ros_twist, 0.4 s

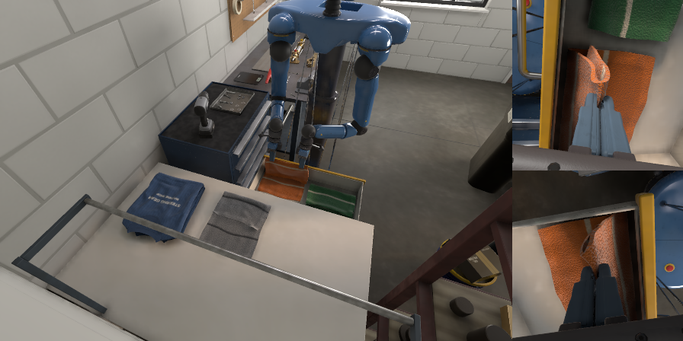R 318 -132 836, 21 3 -98, -97 -13 -21, 6. L 295 47 838, 20 3 -98, 97 11 21, 5. Base. Camera 1305 305 1902, -59 -33 -74, -47 88 -2

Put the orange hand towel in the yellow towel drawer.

right_twist: {linear: {x: 0.042, y: 0.007, z: -0.065}, angular: {x: -0.02, y: 0.11, z: 0.00}}
right_gripper: {position: 0.007}
left_twist: {linear: {x: 0.042, y: 0.004, z: -0.066}, angular: {x: -0.03, y: 0.11, z: 0.00}}
left_gripper: {position: 0.004}
cmd_vel: {linear: {x: 0.000, y: 0.000}, angular: {z: 0.000}}
